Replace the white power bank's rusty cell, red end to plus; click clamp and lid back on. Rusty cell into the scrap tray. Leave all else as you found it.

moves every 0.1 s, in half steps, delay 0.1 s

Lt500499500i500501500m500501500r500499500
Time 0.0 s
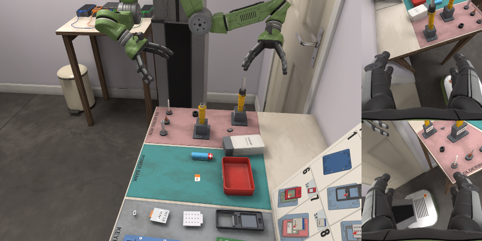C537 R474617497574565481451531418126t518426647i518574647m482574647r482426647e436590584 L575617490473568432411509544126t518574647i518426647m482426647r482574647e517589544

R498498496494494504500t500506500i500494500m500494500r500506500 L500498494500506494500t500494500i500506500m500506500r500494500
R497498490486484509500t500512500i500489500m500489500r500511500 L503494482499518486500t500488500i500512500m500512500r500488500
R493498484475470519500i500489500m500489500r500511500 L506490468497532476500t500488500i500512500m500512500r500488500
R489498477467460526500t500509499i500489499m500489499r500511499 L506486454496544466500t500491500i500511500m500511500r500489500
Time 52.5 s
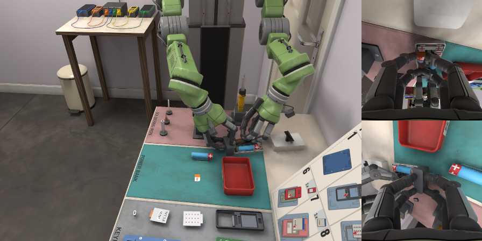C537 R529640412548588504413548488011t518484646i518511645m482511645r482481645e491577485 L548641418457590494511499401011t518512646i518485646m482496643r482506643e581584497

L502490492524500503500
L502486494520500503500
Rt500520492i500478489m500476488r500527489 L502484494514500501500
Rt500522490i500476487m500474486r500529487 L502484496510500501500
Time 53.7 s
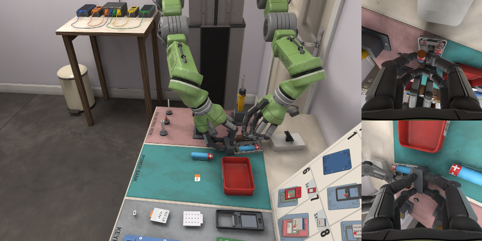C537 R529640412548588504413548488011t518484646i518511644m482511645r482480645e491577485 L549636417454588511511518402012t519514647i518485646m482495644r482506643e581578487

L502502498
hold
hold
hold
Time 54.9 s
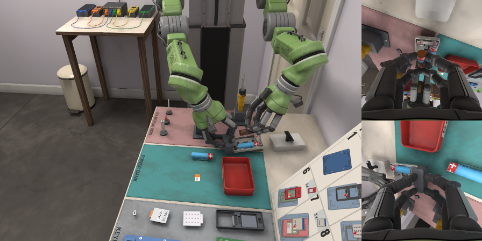C537 R527635412546588506412547489010t518485646i518511644m482511645r482481646e490576486 L550628414456590498520507402012t519513647i518485646m482495644r482506643e581579493

R440460499502504504500t500514494i500486494m500484493r500518493 L470486450498450496500
R418462498504508506500t500511495i500490496m500489495r500514494 L469488444498446496500t500486494i500520491m500512494r500489495
R402466499504510508500t500508497i500494498m500492497r500510496 L467492444496444496500t500483493i500524489m500515492r500485493
R396468503505512512500t500506497i500497499m500495498r500507497e466486496 L467494446498444494500t500481491i500528486m500519489r500482490
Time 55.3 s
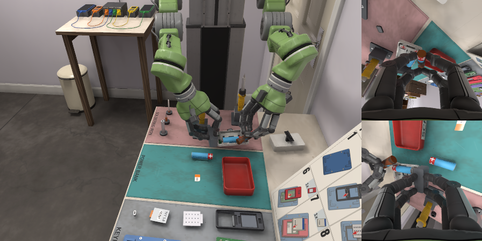C537 R511627411543590504410543495010t518485647i518511645m482511645r482482646e484573486 L544625402463591481556505417012t519513647i518485646m482495644r482506644e577577491

R398470505505512512500t500504498i500499500m500497499r500505498e466486494 L467498448498444494500t500478489i500531483m500522487r500479487
R404474503505512512500t500503499i500500501m500498500r500503499e468482490 L467502446498444494500t500476487i500534481m500525484r500476485
R424480502503510510500t500495502i500506502m500506502r500503500e474484491 L467508446500444494500t500474486i500537478m500528482r500473483
R450486501502506506500i500506502r500502501e482488493 L469510448500448496500
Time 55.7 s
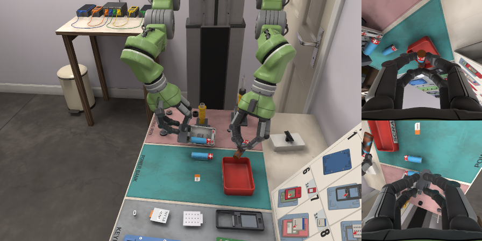C537 R490622411535593504406535504008t518488645i518511645m482510645r482484645e478571485 L537626390478592469584502446011t519513646i518485646m482496643r482506643e570573484

R476494501502502504500e490492494 L480508465498464498500m500527482
Re498496494 L493502486498484498500
R502498504m500501500 Li500536479m500526483r500474483
Lt500481491i501528486m500518490r500482490
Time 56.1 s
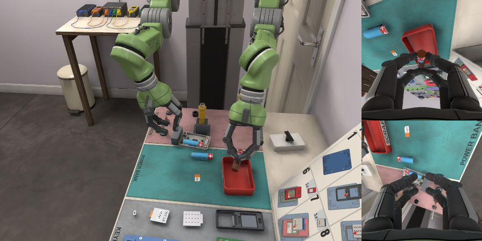C537 R487621411534594504406534505015t518485646i518516646m482516647r482484647e477570485 L534627384485593466592501461011t519513646i518486646m482496643r482506643e566571480

Lt500487495i501519492m500510495r500491496
Lt500488495i501518493m500509496
hold
L496510498500494500500i501518492
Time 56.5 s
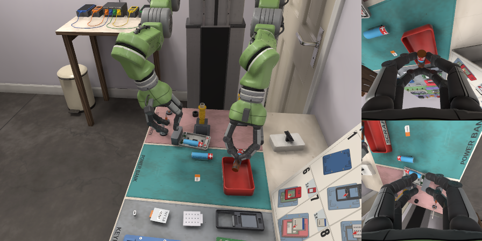C537 R487621411534594504406533505015t518484646i518516646m482516647r482484647e477570485 L534627385485593466592501461012t519513647i518485646m482495644r482506644e566571480

L490524496500484498500
L490534498500486498500
L494534500t499485493i501521490m500512493r500488494
L500532502t499484492i501523489m500514492r500486492
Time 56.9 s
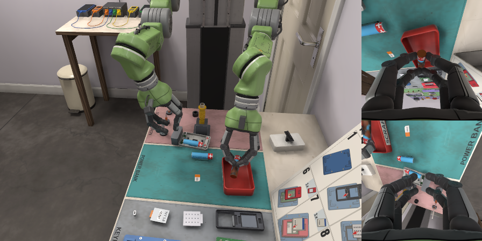C537 R487621411534594504406533505015t518484646i518516646m482516647r482484647e477570485 L533634383488593465595500468012t519513647i518485646m482495644r482506644e564572479

L502526502t500487494i501518492m500510495r500491495
L502522502i501518492
L502520502
L502512504r500490496
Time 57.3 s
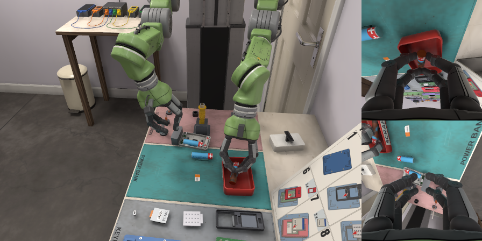C537 R487621411534594504406533505015t518484646i518516646m482516647r482484647e477570485 L533639383488593465595500468012t519513647i518485646m482495643r482507643e564573479

L502504504
hold
hold
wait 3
L502496504
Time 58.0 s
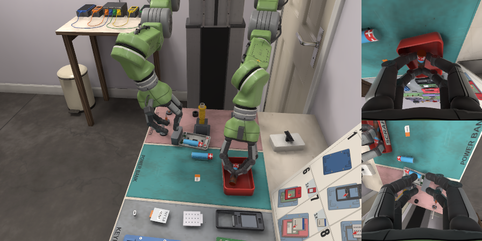C537 R487621411534594504406533505015t518484646i518516646m482516647r482484647e477570485 L533640383488593465595500468012t519513647i518485646m482495643r482507644e564573479

hold
L500496504
hold
L502498504
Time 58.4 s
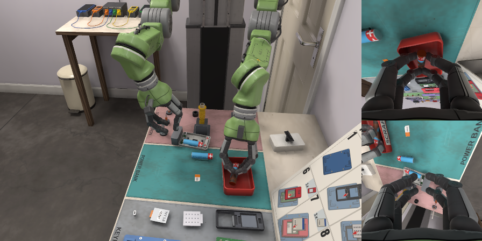C537 R487621411534594504406533505015t518484646i518516646m482516647r482484647e477570485 L533639384488593464595500468012t519513647i518485646m482495643r482507644e564573479

R502498504500502502500t500497500i500503500m500502500r500497500 Lt500490496i501514494m500507496r500493496
R504506508498506508500t500491500i500509500m500508500r500491500 L502498502t500497499i500505499m500502499r500497499
R505516514495512516500t500490500i500510500m500509500r500490500 Lt500501500i500499500m500499500r500501500
R507522518495516522500 L502496502t500501500i500499500m500499500
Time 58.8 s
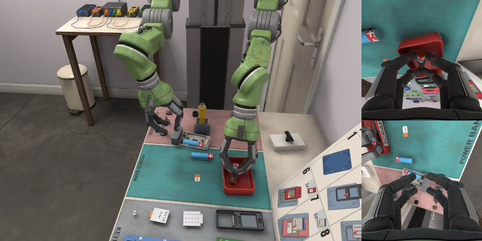C537 R487623412528596501404528509029t518477647i518522647m482522647r482478647e478572488 L533640384488593465595500468014t519514647i518484647m482494644r482507644e564573479

R509522518495518524500 L502496504t500502500i500498500m500499500r500502500
R509524518493518524500i500501500r500499500 Lt500502500i500498500m500498500r500502500
R509524518493518524500 L500496502t500506500i500495500m500492501r500507501
R507524518495518522500 L500480502m500489502r500509502
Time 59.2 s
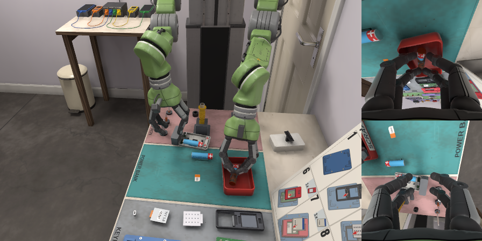C537 R488628416511599494403512521036t518474646i518526647m482525647r482474647e483579496 L533639384488593464595500468020t519518647i518481647m482492644r482510644e564573479

R507524516495516522500 L502460502i500498500m500489502r500509502
R505526514495512518500 L508448502500508496500m500492502r500507502
R503526512495508512500 L514446503498520492500
R504524506498504506500 L524466503499538486500
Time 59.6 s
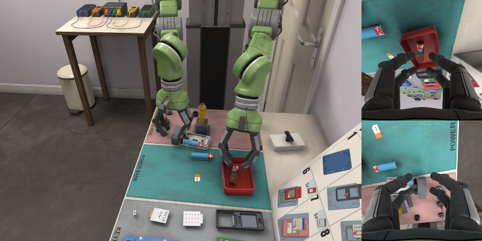C537 R489634418498599490405501530036t518474646i518526647m482526647r482474647e486583501 L534629384488593465592497462026t519521647i518479647m482481646r482519647e565571480

R502524504500502502500 L534486504499554480500
R502522502 L538494502499560478500m500499500r500501500
R500520502 L540496502499560478500
R500512502 L540494504499560478500
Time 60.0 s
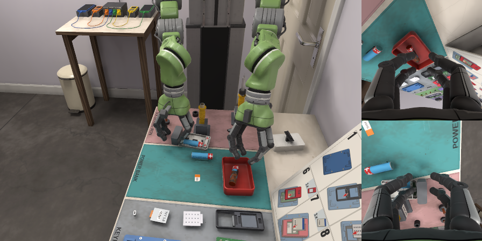C537 R489639418497599490405500531036t518474646i518526647m482526647r482474647e487584502 L542628384489594469567484428026t519521647i518479647m482480647r482520647e568571479

R500504502 L540494504499560478500
L538494504499560478500
Rr500499500 L538496504499560476500
L536498504499558478500
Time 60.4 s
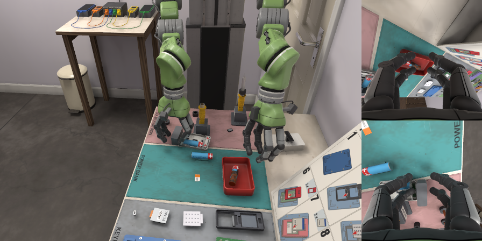C537 R489640418497599490405500531036t518474646i518526647m482526647r482475647e487584502 L550627385492596473526476406026t519521647i518479647m482479647r482521647e571571478

L534496504499556480500
L528496503499544484500
Rr500498500 L520496503499530488500
L510498502498516492500
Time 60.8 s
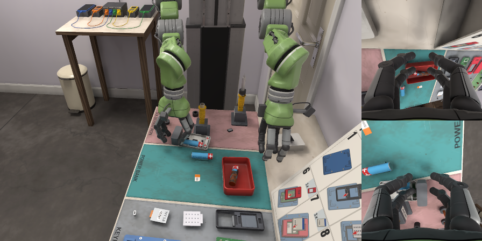C537 R489640418497599490405500531036t518474646i518526647m482526647r482475646e487585502 L557626385495597475489474404026t519521647i518479647m482479647r482521647e573571477

hold
Rr500498501 L500498504500500500500
hold
L500498502
hold
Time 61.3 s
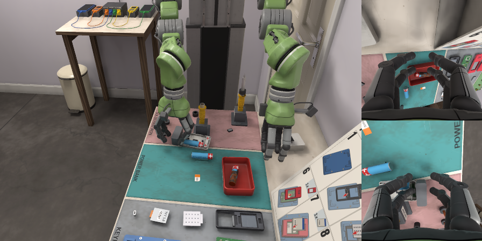C537 R489640418497599490405500531036t518474646i518526647m482526647r482474647e487584502 L557626385496597475488474404026t519521647i518479647m482479647r482521647e573571477

Rt500503500i500497500m500497500r500502500
Rt500508500i500492500m500492500r500508500
Rt500512500i500488500m500488500r500512500
Rt500503499i500495499m500495499r500505499
Rt500513495i500480492m500480492r500521492
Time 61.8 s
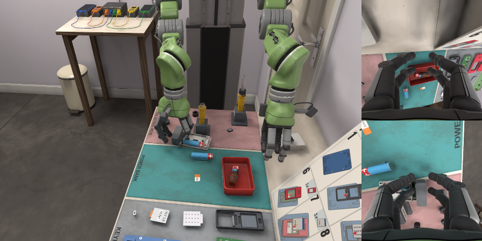C537 R489640418497599490405500531019t518483647i518518647m482518647r482481647e487585502 L556627385496597475488474404026t519521647i518479647m482479647r482521647e573571477

Rt500522488i500467481m500465480r500535480
Rt500530482i500459471m500455469r500545469
Rt500521487i500471479m500456470
Rt500515491i500480487m500463477r500538477
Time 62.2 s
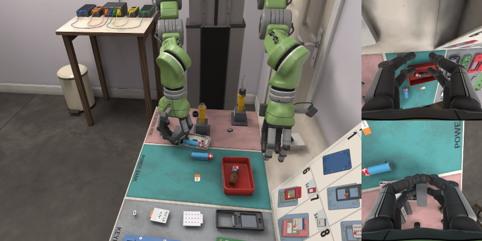C537 R489640418497599490405500531000t518492642i518503640m482516645r482483646e487585502 L556626385496597475488474404026t519521647i518479647m482479647r482521647e573571477

Rt501508495i500489494m500471485r500530485
Rt500502499i500498499m500479491r500521491
Rt500495501i500507503m500489496r500512496
Rt500489504i500516506m500498500r500503500
Ri500514505r500503499
Rt500505497i500493496m500480491r500521491
Rt500523488i500470482m500463478r500537478
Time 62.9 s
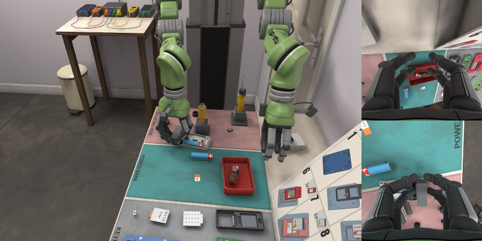C537 R489640418497599490405500531017t518482645i518515645m482518646r482481646e487585502 L556626385496597475488474404026t519521647i518479647m482479647r482521647e573571477

Rt500530482i500461473m500455469r500545469
Rt500520488i500473481m500456470r500544470
Rt500513493i500482489m500463478r500538478
Rt500506496i500490495m500471485r500530485
Rt500500499i500499500m500479491r500521491
Rt500493502i500508504m500489496r500512496
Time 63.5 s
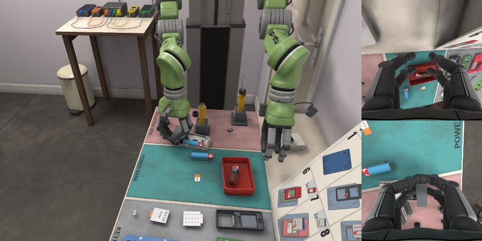C537 R489640418497599490405500531000t518492641i518502639m482516645r482483645e487585502 L556626385496597475488474404026t519521647i518479647m482479647r482521647e573571477

Rt500488505i500517507m500498500r500502500
Rt500489504r500503499
Rt500506498i500493497m500480492r500521492
Rt500524488i500469481m500463479r500537479
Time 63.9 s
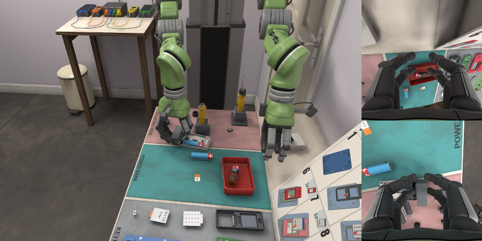C537 R489640418497599490405500531020t518480645i518517645m482518646r482481646e487585502 L556626385496597475488474404026t519521647i518479647m482479647r482521647e573571477

Rt500530482i500460471m500455469r500545469
Rt500520488i500473480r500544470
Rt500512493i500482489m500463477r500538477
Rt500506497i500491496m500470485r500530485
